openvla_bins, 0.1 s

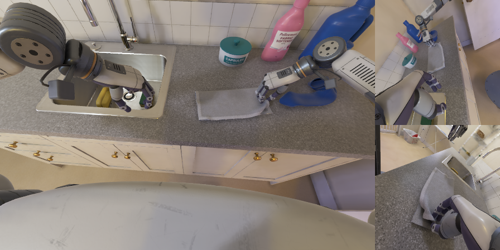R 319 -106 589, 0 51 86, -100 -4 2, 10, tips 15 34 125, 24 60 126, 6 58 126, -10 41 66, -21 39 60. L -145 -56 409, -5 52 85, -91 32 -25, 36, tips 15 -21 125, 24 -72 125, 6 -73 125, -10 -40 66, -21 -39 60. Base. Head 5 59. Camera 479, 0 -51 -86

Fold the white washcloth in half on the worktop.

127 127 128 128 128 128 3 128 129 128 128 127 128 128 127 128 128 128 128 128 128 128 128 128 128 128 128 128 97 128 128 128 128 128 128 128 128 128 128 128 128 128 128 128 128 128 128 128 128
